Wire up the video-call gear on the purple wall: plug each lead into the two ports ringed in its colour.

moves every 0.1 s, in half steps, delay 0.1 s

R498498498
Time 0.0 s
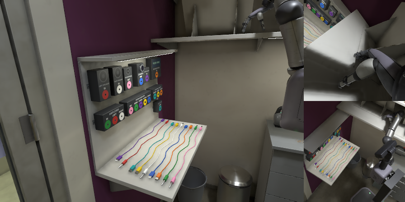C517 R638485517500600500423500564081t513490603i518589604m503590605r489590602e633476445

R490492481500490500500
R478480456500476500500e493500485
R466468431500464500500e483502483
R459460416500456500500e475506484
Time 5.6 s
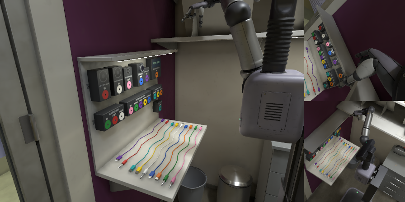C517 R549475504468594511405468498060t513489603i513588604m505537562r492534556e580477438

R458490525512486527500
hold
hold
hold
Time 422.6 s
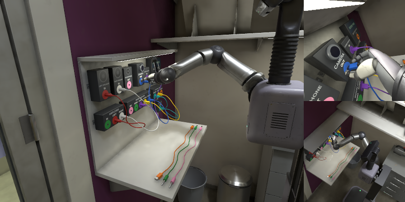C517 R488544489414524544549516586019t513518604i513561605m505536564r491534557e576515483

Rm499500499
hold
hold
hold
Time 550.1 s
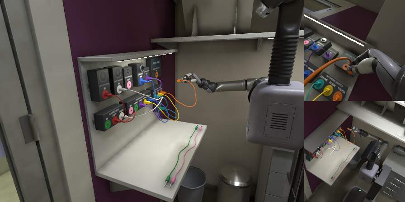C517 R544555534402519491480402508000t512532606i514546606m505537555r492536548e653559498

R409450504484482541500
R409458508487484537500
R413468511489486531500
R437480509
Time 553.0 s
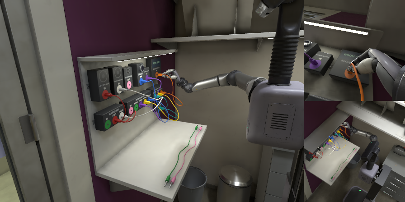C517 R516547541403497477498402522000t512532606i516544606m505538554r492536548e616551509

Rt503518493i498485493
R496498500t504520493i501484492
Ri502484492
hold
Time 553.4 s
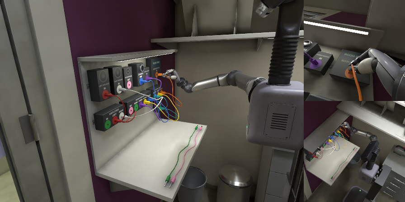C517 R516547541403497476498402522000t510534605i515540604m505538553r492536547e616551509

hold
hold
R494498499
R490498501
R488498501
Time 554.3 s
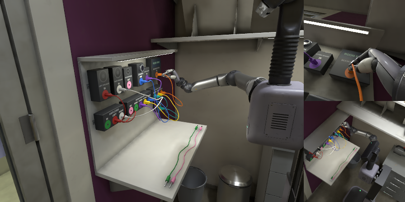C517 R516547541403497477498402522000t510534605i515539604m505538553r492536547e615551509

R490500499
R490500497
R488500497
R486498497
R486498497
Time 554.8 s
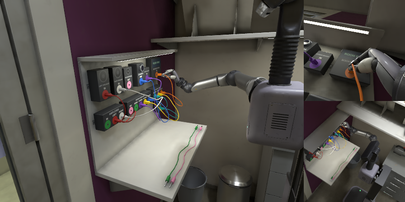C517 R515547541403497477498402522000t510534605i515539604m505538553r492536547e615551509

hold
R486500499
R484500499
hold
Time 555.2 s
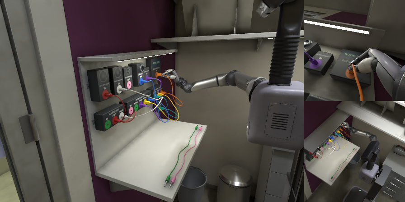C517 R515547540403497477498402522000t510534605i515539604m505538553r492536547e615551509

hold
hold
hold
R496500500t505521492i503485492
R502500496t505521492
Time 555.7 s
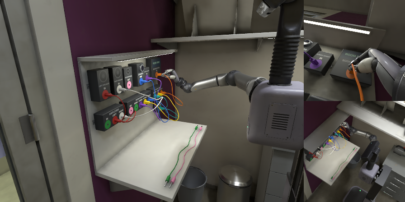C517 R515546540403497477498402522000t510534605i515538604m505538553r492536547e614551509

R504498496t504514495i501492496m500499502r500500502
Rt504500498i499506500m500500505r500498505
Rt504490499i498516501m500499509r500498507
Rt504488499i498518501r500499505
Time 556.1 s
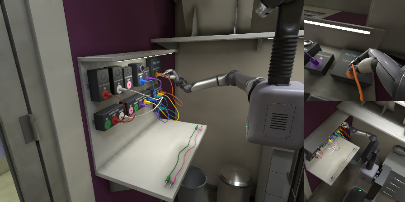C517 R515547540403497477498402522000t509534605i515539604m505537555r492535549e616551509

Rt503489500r500500504
Ri499506501r500500502
Rt500498500i500501501
R500500498
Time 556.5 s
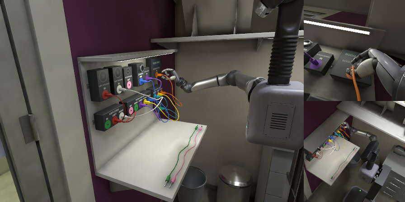C517 R515546540403497477498402522012t513522604i513556605m505537562r492534555e616551509

R500502500i500499500
R502504502t500501500
R504504504
R503504506
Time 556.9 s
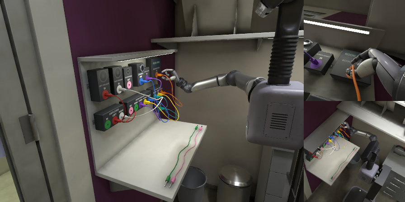C517 R515547540403497477498402522011t513523604i513556605m505537562r492534555e616551509

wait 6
R500496496
hold
hold
R500498496
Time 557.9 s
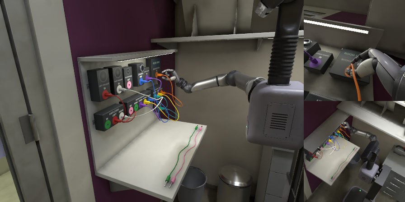C517 R516547541403497477498402522011t513523604i513556605m505537562r492534555e615551509

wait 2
R500498498
R500498500t500503500i500495500
Rt500504500
Ri501494500
Rt500504500i501494500
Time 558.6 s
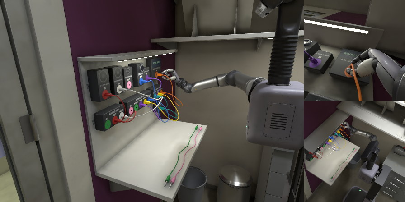C517 R516547542403497477498402522006t513526604i513552606m505537562r492534555e615551509

Rt500504500i501494500
Ri501494500
Rt500504500i501494499
Rt500504500i500499499
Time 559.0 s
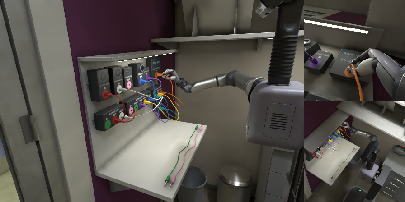C517 R516547542403497477498402522000t513530604i514546606m505537562r492534555e615551509

Rt500502499i500494498
Rt500508497i501489496m500500499r500500499
Rt501513495i503483494m500500497r500500497
R500500498t501515495i503482493
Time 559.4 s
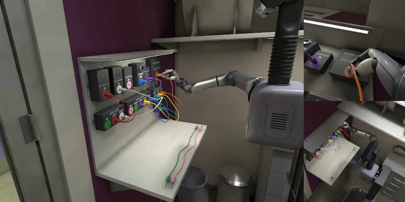C517 R516547541403497477498402522000t513530604i514545606m505537562r492534555e615551509

Rm500500497
R496500500t502516494i504482492m500500497r500500498
R492498501i503482492r500500498
R490498501t502513495i502484493m500500497r500500498
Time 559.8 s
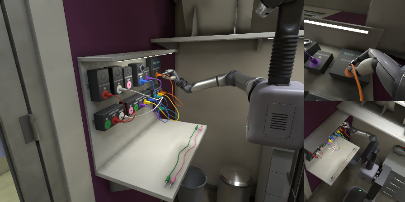C517 R516547541403497477498402522000t512531604i514543605m505537557r492534551e615551509

Rt502515495i503483493r500500498
Rt502517494i503482492m500500498r500500498
Rm500500498r500500498
Rt502519493i503482491r500501498
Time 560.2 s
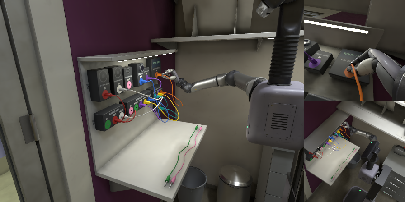C517 R515547542403497477498402522000t513530605i515541605m505537555r492534549e614551509

Rm500501498
hold
hold
Rt502518493r500501499
Rt503518493
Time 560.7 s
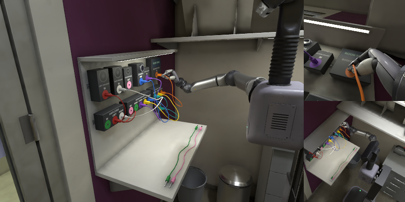C517 R515547541403497476498402522000t511532604i515535603m505538553r492536547e614551509

R500500500
R502498496i502489494
R503498494t504512496i501495498m500500502r500500502
Rt504501499i499508501m500500505r500498505
Rt504494501i498517503m500498507r500499506
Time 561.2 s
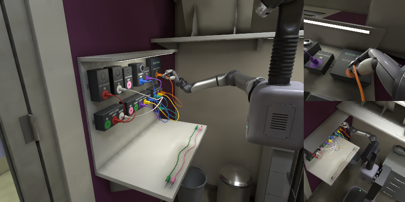C517 R515547540403497477498402522000t509533604i516536603m505538555r492535549e615551509

Rt504492501i498518502m500499507
Ri498513502r500499504
Rr500499503
Ri499501500m500500501
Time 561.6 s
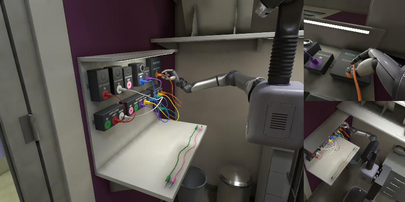C517 R515547541403497477498402522007t513526605i514553605m505536561r492534554e615551509

R500498498m500500501
R504500502t499500500
R508502505t499504500i500497500
R508502505t500506499i500496499
Rt500503500i500498500
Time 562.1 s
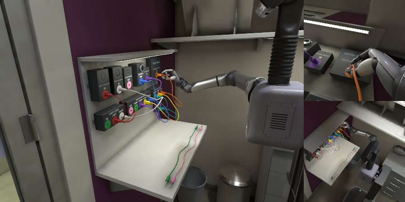C517 R515547541403497477498402522005t512527605i513552605m505536562r492534555e615551509

R504498498t501505499i501496499
Rt501510497i502491497m500500498r500500498
Rt500502499i500499499m499500500r499500500
Rt499497500i499502501m500500501r500500501
